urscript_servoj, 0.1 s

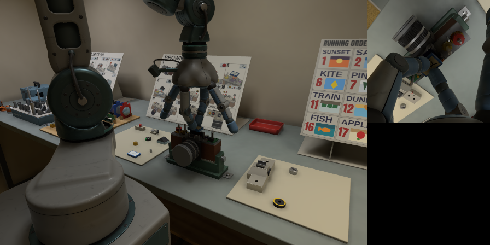R joints -51 81 -10 129 0 61 -31, 388 4 139, 0 0 -100, 100 4 0, 4, tips 0 -11 158, 103 0 154, 0 12 158, -105 0 153. Torso joints 533. Base. Camera -90 -313 350, 75 56 -35, 59 -81 -3
servoj([-0.8980, 1.4091, -0.1750, 2.2558, 0.0020, 1.0599, -0.5494])
rq_move(248)
set_thumb([0.000, -0.011, 0.158])
set_index([0.103, 0.000, 0.154])
set_middle([0.000, 0.012, 0.158])
set_ring([-0.105, 0.000, 0.153])
set_torso([0.533])
set_base([0.000, 0.000, 0.0000])

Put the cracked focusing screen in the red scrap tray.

servoj([-0.8572, 1.3402, -0.1261, 2.1400, 0.0029, 1.1275, -0.5749])
rq_move(255)
set_thumb([0.000, -0.002, 0.154])
set_index([0.101, 0.000, 0.155])
set_middle([0.000, -0.001, 0.151])
set_ring([-0.103, 0.000, 0.153])
